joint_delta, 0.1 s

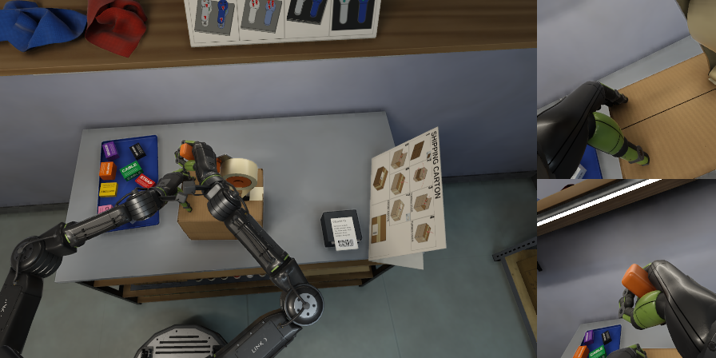R joints 94 56 -79 99 62 -26 88, 623 -156 410, 40 80 -45, 90 -25 35, 0, tips 18 45 116, 20 38 95, 5 37 67, -11 32 63, -20 30 68. L joints 86 -1 -77 70 49 -70 78, 588 -153 219, 4 -34 -94, -100 1 -5, 91, tips 17 6 125, 20 -97 127, 5 -102 125, -11 -106 121, -28 -102 103. Torso joints 455. Base. Camera 135 -388 1237, 44 -1 -90, -2 -100 1

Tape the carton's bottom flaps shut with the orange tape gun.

R492502506504492501508500t504525485i499490495m500502497r500502496l502501500 L562500445533547495526501t498502500i500496498m499501501r498503501l500500500 T502 B500500500
